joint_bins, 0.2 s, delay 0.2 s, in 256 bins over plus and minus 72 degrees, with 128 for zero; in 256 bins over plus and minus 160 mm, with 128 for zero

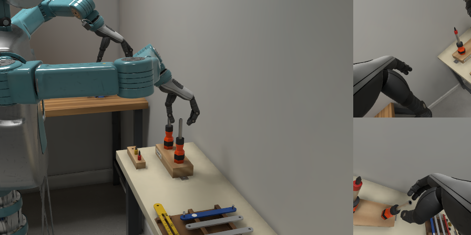R joints 102 23 -96 97 57 -91 99, 558 -105 184, 0 -1 -100, 91 -42 1, 38, tips 14 20 124, 24 73 125, 6 73 125. L joints 126 67 -97 135 78 -82 69, 420 246 291, 0 0 -100, -100 0 0, 96, tips 15 12 123, 21 -106 124, 4 -106 125. Torso joints 320. Base. Camera 91 -1351 705, 32 88 -36, 94 -33 3

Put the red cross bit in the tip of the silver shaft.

128 128 128 128 128 128 127 101 128 128 128 128 128 128 128 128 128 128 128 128 128 128 128 128 255 128 128 128 128 128 128 128 128 128 128 128 128 128
